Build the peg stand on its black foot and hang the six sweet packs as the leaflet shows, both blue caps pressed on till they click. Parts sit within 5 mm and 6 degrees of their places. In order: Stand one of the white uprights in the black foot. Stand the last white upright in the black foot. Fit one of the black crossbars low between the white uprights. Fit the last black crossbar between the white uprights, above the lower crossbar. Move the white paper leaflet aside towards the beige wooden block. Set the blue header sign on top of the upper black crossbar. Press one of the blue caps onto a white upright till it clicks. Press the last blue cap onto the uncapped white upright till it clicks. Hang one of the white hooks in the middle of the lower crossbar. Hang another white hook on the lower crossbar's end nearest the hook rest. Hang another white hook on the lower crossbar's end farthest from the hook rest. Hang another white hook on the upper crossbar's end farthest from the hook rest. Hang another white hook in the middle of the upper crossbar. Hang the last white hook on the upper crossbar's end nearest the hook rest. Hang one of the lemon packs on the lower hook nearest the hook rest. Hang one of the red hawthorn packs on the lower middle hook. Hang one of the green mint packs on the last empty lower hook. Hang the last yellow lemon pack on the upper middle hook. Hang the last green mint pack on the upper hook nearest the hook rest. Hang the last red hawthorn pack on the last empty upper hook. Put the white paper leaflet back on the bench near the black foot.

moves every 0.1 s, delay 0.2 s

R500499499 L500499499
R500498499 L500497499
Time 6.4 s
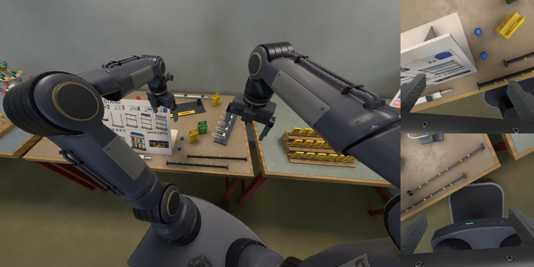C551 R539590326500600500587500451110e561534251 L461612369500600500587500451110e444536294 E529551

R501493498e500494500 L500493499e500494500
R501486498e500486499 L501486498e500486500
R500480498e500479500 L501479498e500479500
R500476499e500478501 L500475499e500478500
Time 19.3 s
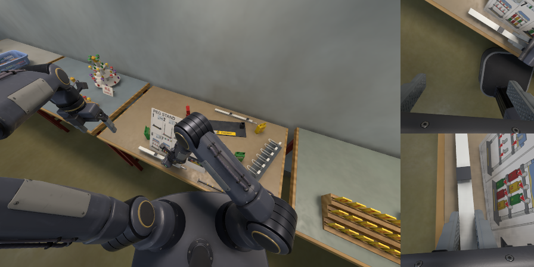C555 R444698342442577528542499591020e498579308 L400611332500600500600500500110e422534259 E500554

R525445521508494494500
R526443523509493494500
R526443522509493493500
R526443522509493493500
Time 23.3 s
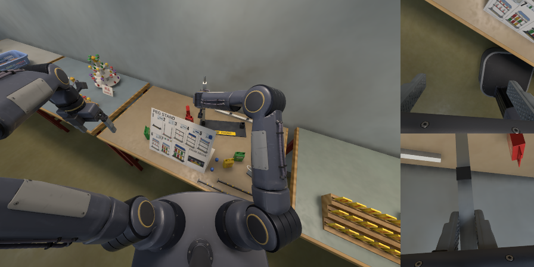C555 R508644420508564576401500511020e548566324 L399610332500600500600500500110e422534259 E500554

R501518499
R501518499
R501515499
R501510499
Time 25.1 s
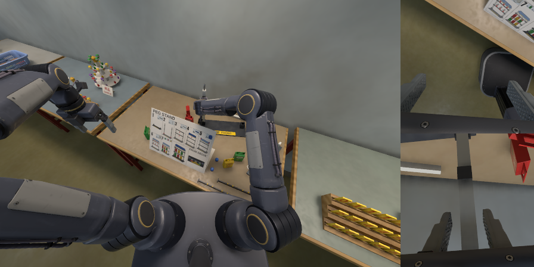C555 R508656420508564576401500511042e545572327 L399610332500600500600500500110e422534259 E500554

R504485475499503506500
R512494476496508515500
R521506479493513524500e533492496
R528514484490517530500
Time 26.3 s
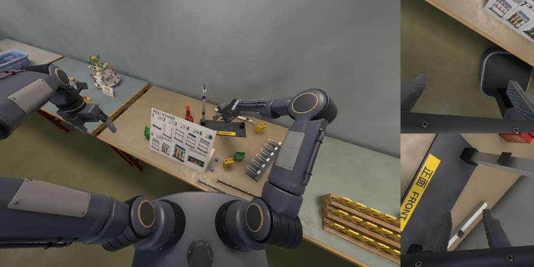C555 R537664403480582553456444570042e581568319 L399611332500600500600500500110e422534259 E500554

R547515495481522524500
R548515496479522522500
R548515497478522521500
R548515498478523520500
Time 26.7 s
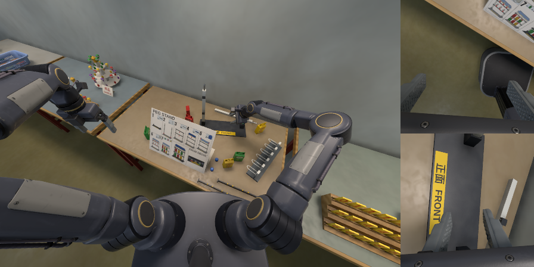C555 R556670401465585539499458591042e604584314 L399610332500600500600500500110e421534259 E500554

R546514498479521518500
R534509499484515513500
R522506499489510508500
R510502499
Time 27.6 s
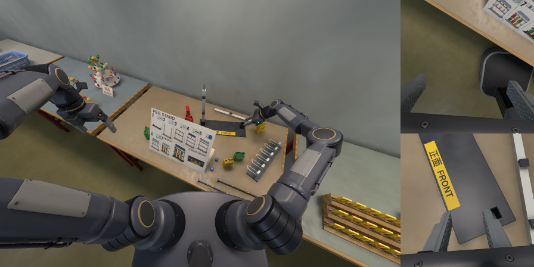C555 R580677400449583523541500591042e612603313 L399610332500600500600500500110e421534259 E500554

hold
R499499499
hold
R499499499
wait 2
B504500500
B515501500
B530502499
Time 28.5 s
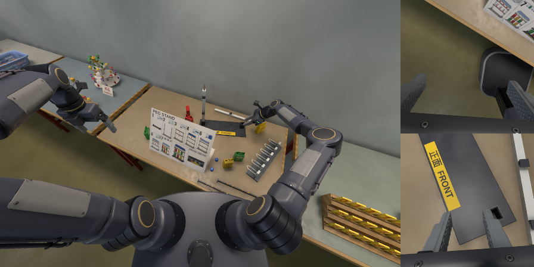C555 R579677401449583523541500591042e612603313 L399610332500600500600500500110e421534259 E500554

B543503498
B553504498
B557504498
B554504498
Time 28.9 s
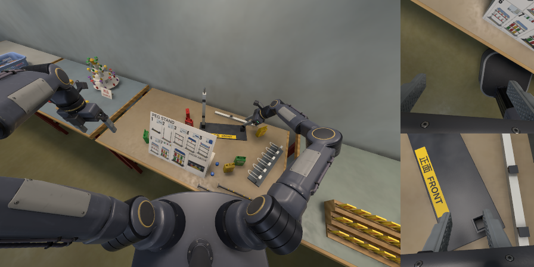C555 R579677401449583523541500591042e612603314 L399610333500600500600500500110e421534260 E500554

B546503498
B533502499
B517501499
hold
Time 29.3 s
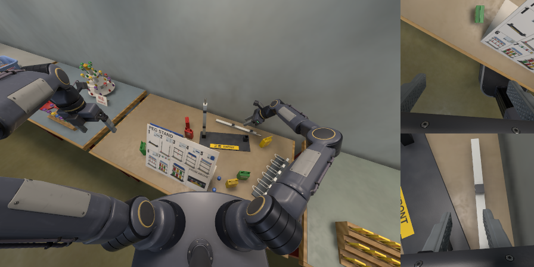C555 R579678400449583523541500591042e612602312 L399611332500600500600500500110e421534258 E500554

hold
hold
hold
hold
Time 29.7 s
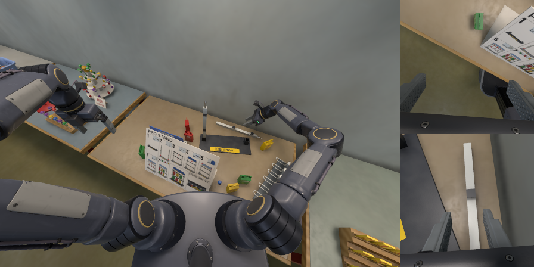C555 R579677400449583523541500591042e612602313 L399610332500600500600500500110e421534258 E500554

hold
hold
hold
hold
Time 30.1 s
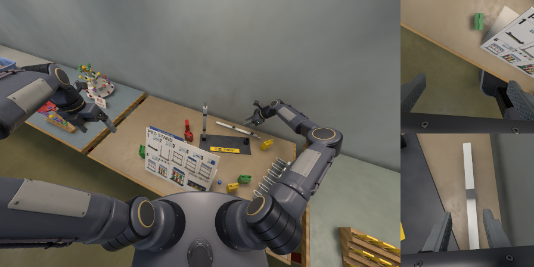C555 R579677400449583523541500591042e612603313 L399610332500600500600500500110e421534259 E500554

R500506499501500501505
R500514499501500503500
R501527498502500505500
R502534498503500506500
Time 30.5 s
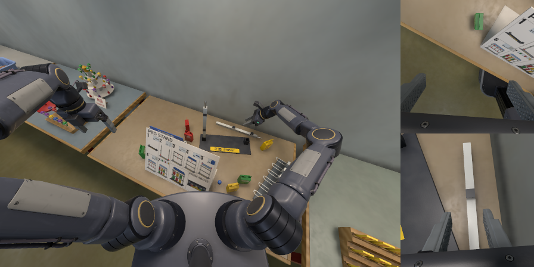C555 R579679400448582524541500591042e612603313 L399610332500600500600500500110e421534259 E500554

R502532498503500505500
R502520499502500504500
R501510499
hold
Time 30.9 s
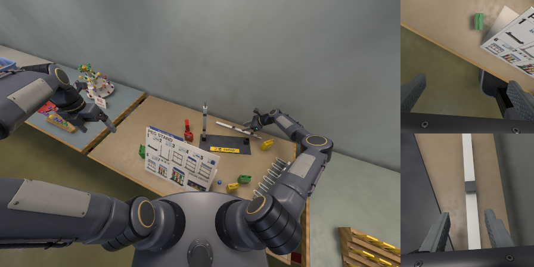C555 R580691400442577526541500591047e613614313 L399610332500600500600500500110e421534259 E500554

hold
hold
R499503503
R497509506500501499484
R492515507
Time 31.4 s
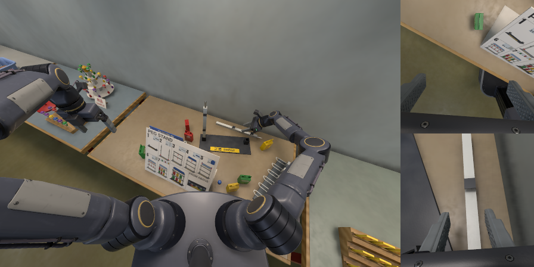C555 R580693400441576526541500591047e613617313 L399610332500600500600500500110e421534259 E500554

R488518507
R485519507
R487517506
R490511504
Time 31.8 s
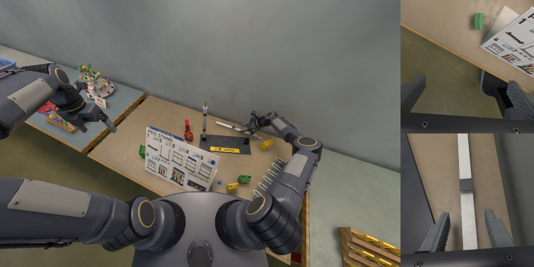C555 R577699403442577527542500591046e609622316 L399610332500600500600500500110e421534259 E500554

R494507501
hold
hold
R500499500
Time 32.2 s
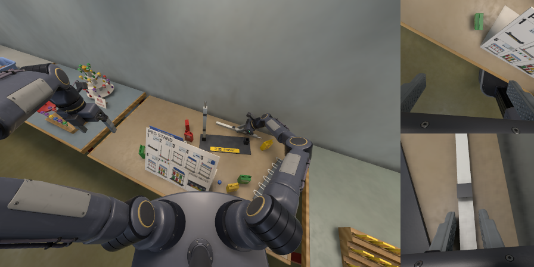C555 R573704405442577527542500591031e605626318 L399610332500600500600500500110e421534259 E500554

R500499500500500500470
hold
hold
hold
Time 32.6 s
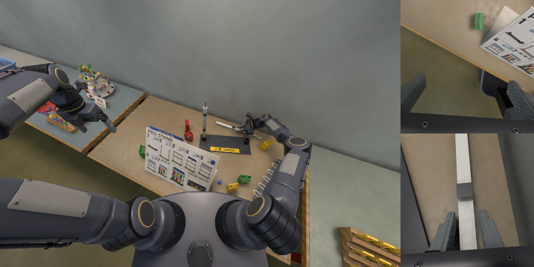C555 R573705405442577527542500591031e605626319 L399610332500600500600500500110e421534259 E500554

hold
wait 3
R500495499
R500489499
R500480498501500499500
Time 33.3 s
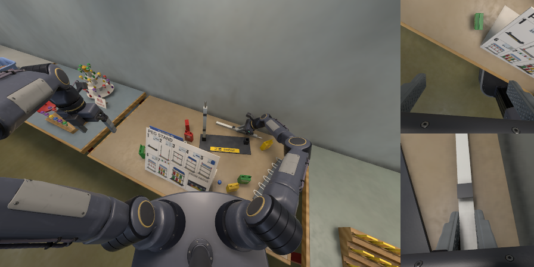C555 R573705405442577527542500591020e605626319 L399610332500600500600500500110e421534259 E500554

R501472496503498498500
R504466491508494494500
R507463486513489489500
R508461482517486486500e523461476
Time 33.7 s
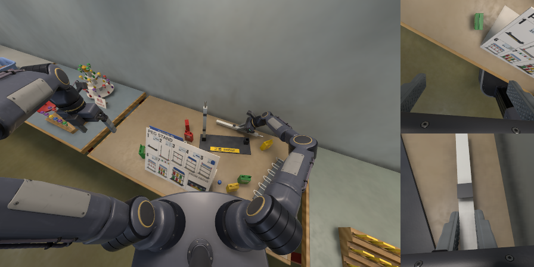C555 R573698405443577527541498591020e608620317 L399610332500600500600500500110e421534259 E500554

R508460480518484484500
R509461480519483483500
R508462481519483482500
R508465482518483482500
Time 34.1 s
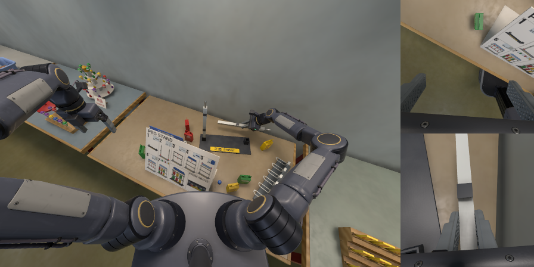C555 R576685399451580534525475594020e617603307 L399610332500600500600500500110e421534259 E500554

R507467483516483481500
R507470485515483481500
R507473487514484480500
R507476488514483479500
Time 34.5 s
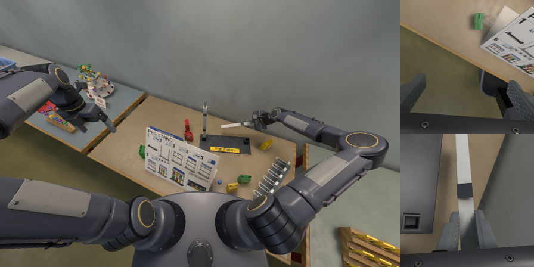C555 R579670392463581545492449586020e620586297 L399610332500600500600500500110e421534259 E500554

R507478489513484478500
R507481490511484477500
R506482491511484476500
R505483492511484477500
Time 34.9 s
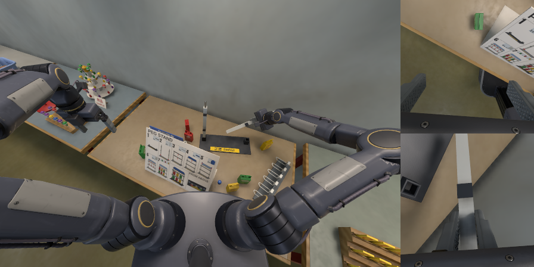C555 R582660387475581554456441568020e617573289 L399610332500600500600500500110e421534259 E500554

R506482492511485477500e475468495
R505484493509487480500e476473496
R503487493508488482500e486483494
R503489493507489483500e502497490
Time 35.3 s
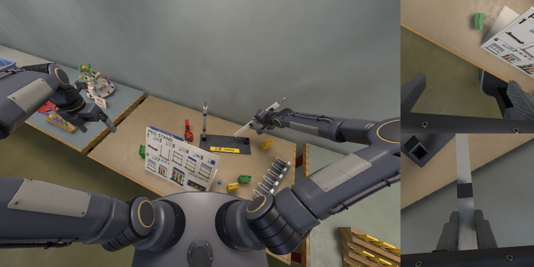C555 R585652383491577564422455543020e608559286 L399610332500600500600500500110e421534259 E500554

R501490491507488480500e512505487
R499491489508487477500e516509487
R494493488507488477500e513509492
R493495489505490481500e507506497
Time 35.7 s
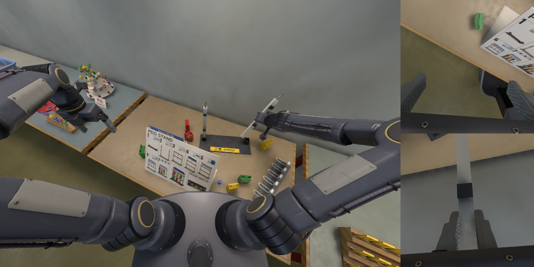C555 R586647380499571570406475524020e607555282 L399610332500600500600500500110e421534259 E500554

R494498493503494489500e503503500
Re501502501
hold
R500499499500500500500
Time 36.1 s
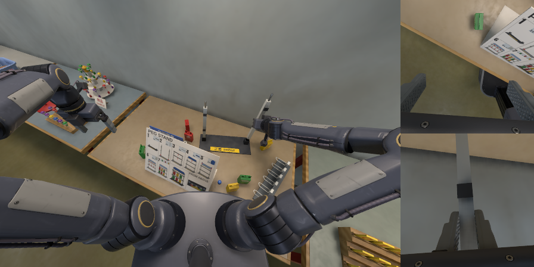C555 R584646376507565576401499510020e611558280 L399611332500600500600500500110e421534259 E500554

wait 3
R500499498
hold
hold
R500499499
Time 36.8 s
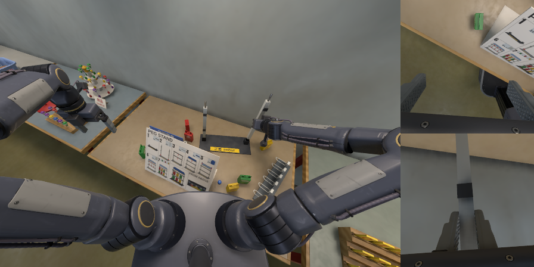C555 R584646376507565576400500510020e611558280 L399611332500600500600500500110e421534259 E500554

hold
R500500499
R500502499501500499500
R499506500
R498510500501500499500
R498512500
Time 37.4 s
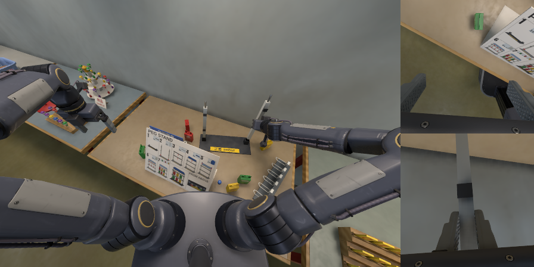C555 R584647376507565576400500510020e611559280 L399611332500600500600500500110e421534259 E500554

R499511499
R500511499
R501514499
R501518499
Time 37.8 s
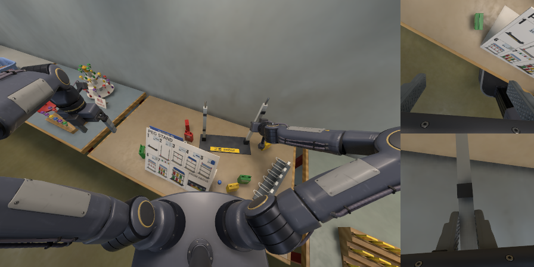C555 R583652377508564576400501510020e614564283 L399611332500600500600500500110e421534259 E500554

R501519499
R500517499
R500513499
R500508499
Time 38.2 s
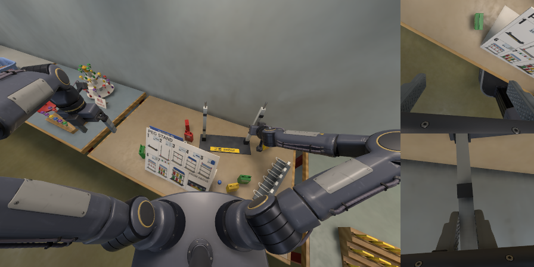C555 R583660377508564576400500510020e618571286 L399611332500600500600500500110e421534259 E500554

hold
hold
hold
R500499499500500499522
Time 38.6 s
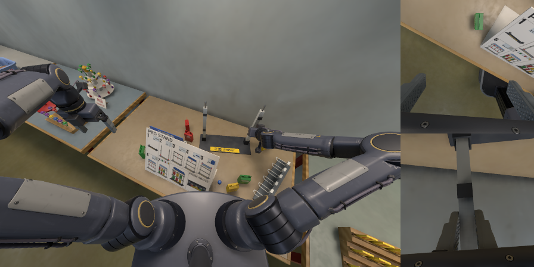C555 R583663377508564576400500510020e620575288 L399611332500600500600500500110e421534259 E500554

hold
hold
hold
hold
hold
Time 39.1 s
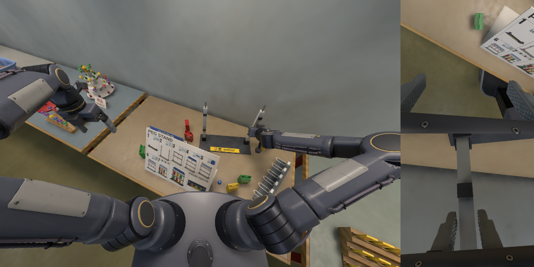C555 R583663377508564576400501510035e620575288 L399611332500600500600500500110e421534259 E500554

R499497496
R499494492
R497487484
R495479477
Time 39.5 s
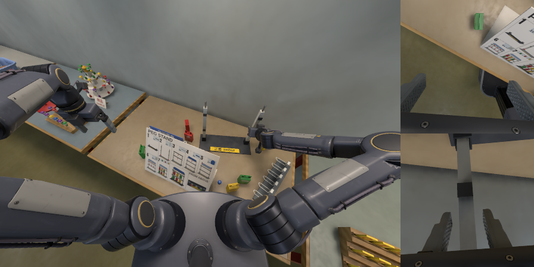C555 R583663376508564576400501510042e620575288 L399611332500600500600500500110e421534259 E500554

R486470475
R472462478e478463485
R460457482e470461489
R455456486
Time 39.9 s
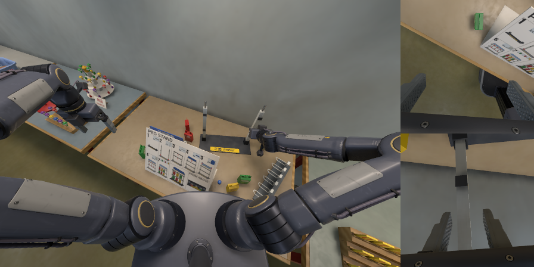C555 R579653367508564576400501510042e616565281 L399610332500600500600500500110e421534259 E500554

R454454489
R454453492
R454451493
R455451495
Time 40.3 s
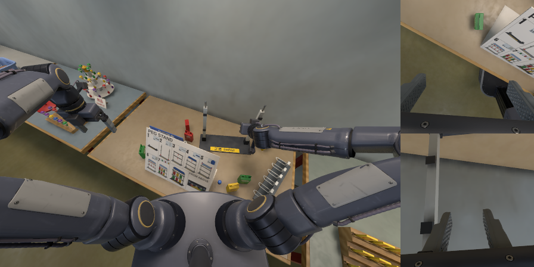C555 R561634362508564577400501510042e603549277 L399610333500600500600500500110e421534259 E500554

R460456496e484489492
R470467497
R483479498
R493490498
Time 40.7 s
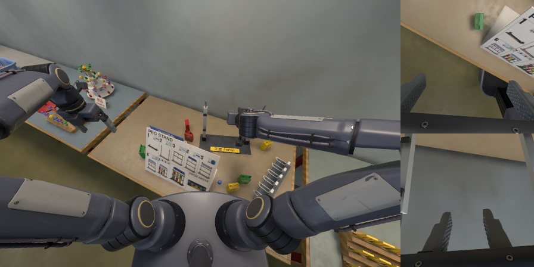C555 R545617361508564577400501510042e591540271 L399610333500600500600500500110e422534259 E500554

hold
hold
hold
R500500499
hold
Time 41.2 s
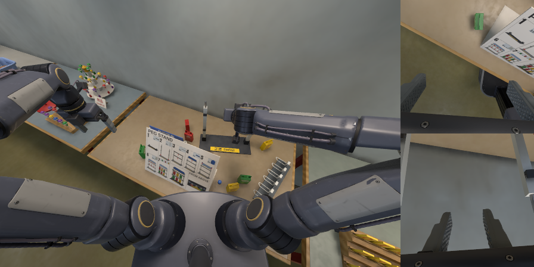C555 R541612360508564576400501510042e590539271 L399610333500600500600500500110e421534259 E500554

hold
B501503500
B503512500
B505524500
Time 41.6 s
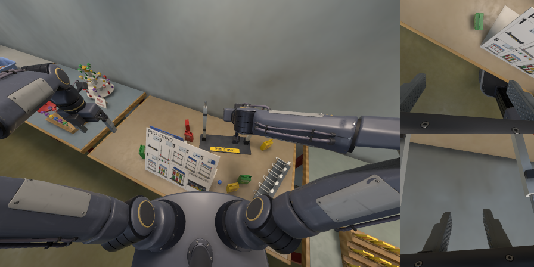C555 R541612360508564576400501510042e590540271 L399610333500600500600500500110e421534259 E500554

B507536501
B509547501
B511555501
B513560500
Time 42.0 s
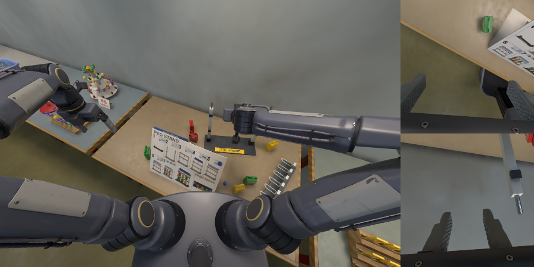C555 R540612360508564577400501510042e592540271 L399610333500600500600500500110e423534259 E500554

B514566501
B514568501
B513566501
B513562501
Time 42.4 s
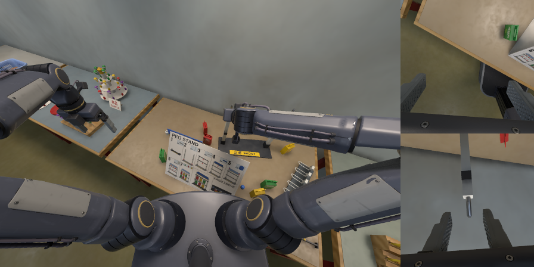C555 R540612360508564576400501510042e593540270 L399610333500600500600500500110e425534259 E500554

B512557501
B511549501
B508539500
B506528500
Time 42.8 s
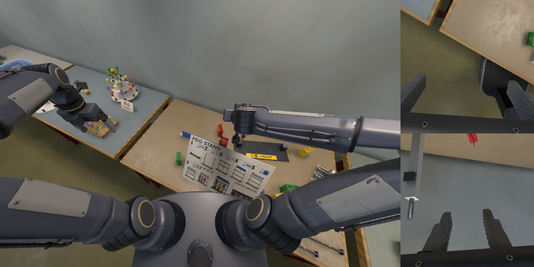C555 R541612360508564576400501510042e590539271 L399610333500600500600500500110e422534259 E500554

B503516500
B503509500
B506514500
B513527501
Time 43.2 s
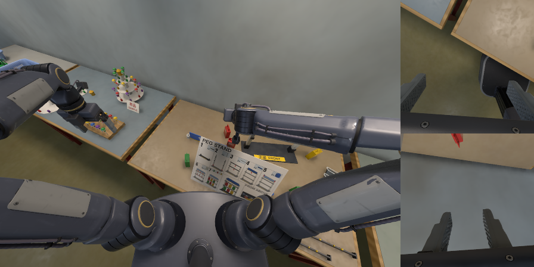C555 R541612360508564576400501510042e591539270 L400610332500600500600500500110e423534259 E500554

B517538501
B517537501
B512525500
hold
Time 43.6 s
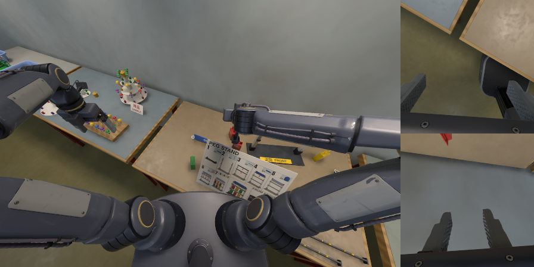C555 R540612360508564577400501510042e589540272 L399610333500600500600500500110e420534260 E500554

hold
hold
hold
hold
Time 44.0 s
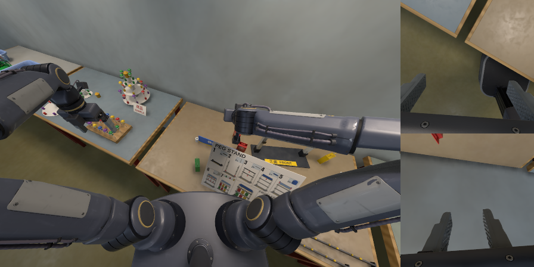C555 R541612360508564577400501510042e590539271 L400610332500600500600500500110e421534259 E500554

hold
hold
hold
R505501497500504504493
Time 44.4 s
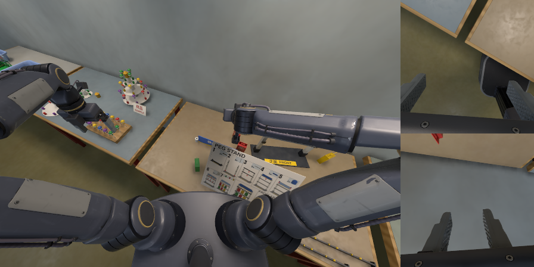C555 R541612360508564576400501510042e590540271 L399610333500600500600500500110e421534259 E500554

R510504494500508508500
R519507489500515516500
R526509485500521522500
R531511482500525525500
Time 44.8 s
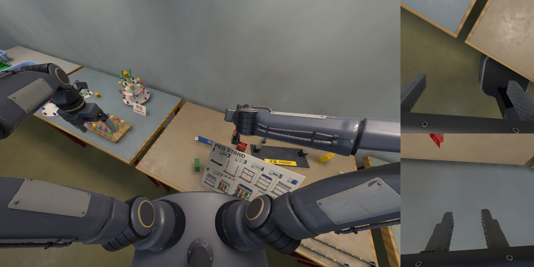C555 R542613359509564576401496515038e590539269 L399610333500600500600500500110e421534259 E500554

R532512482500527527500
R532513481499527528500
R533513481499527528500
R532512481500527527500
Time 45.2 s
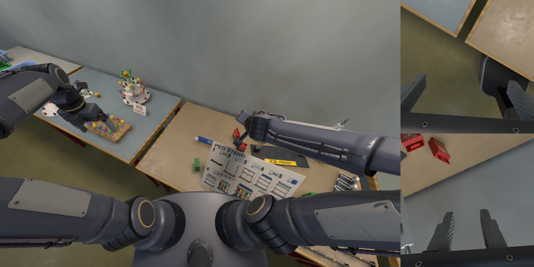C555 R556618352511569572423460550035e582534255 L399610333500600500600500500110e421534259 E500554

R532512480500527527500
R530510478499524524500
R529508475499521521500
R526505474500517518500
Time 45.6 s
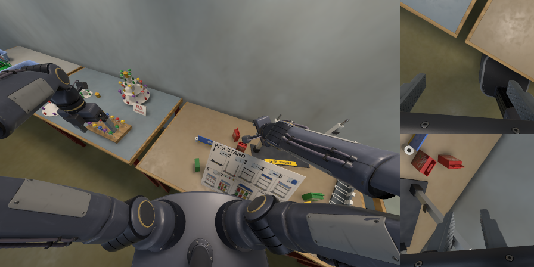C555 R569623345510573568468438572035e571531245 L399610333500600500600500500110e421534259 E500554

R524504472500515515500
R525502470499513513500
R527501463499513511500
R529499456499512511500
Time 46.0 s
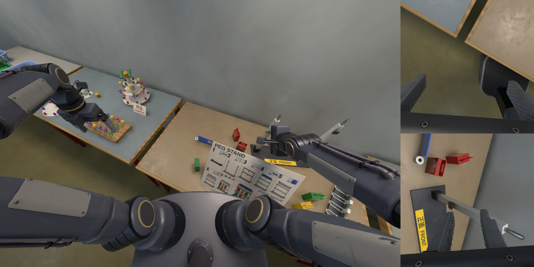C555 R579625334507575565501434575035e571533235 L399610333500600500600500500110e421534260 E500554

R531497448499511510500
R532496444499509508500
R532496441499509507500e476535443
R532497441498508506500e471533453
